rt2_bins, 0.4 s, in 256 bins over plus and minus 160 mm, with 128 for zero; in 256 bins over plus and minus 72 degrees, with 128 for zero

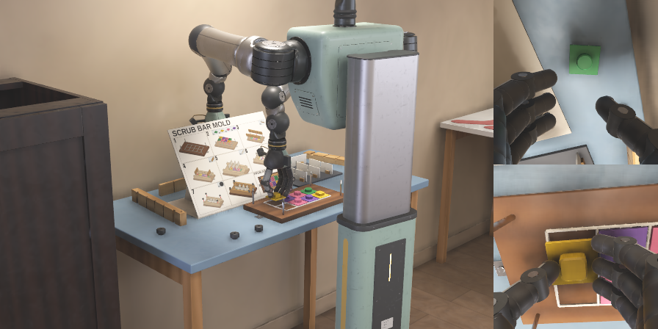R 297 66 898, 0 2 -100, 17 -99 -2, 28, tips 0 -24 145, 23 23 146, 0 22 147, -23 22 147. L 637 94 965, -1 -1 -100, 97 -23 -1, 36, tips 0 27 145, 23 -25 147, 0 -26 146, -23 -25 146. Base. Camera -1496 1323 1638, 81 -52 -28, -54 -84 -1

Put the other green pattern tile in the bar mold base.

0 128 128 128 128 128 128 227 128 128 128 128 128 128 128 128 128 128 128 128 128 127 89 128 128 131 182 128 128 128 128 128 128 128 128 128 128 128 128 128 128 128
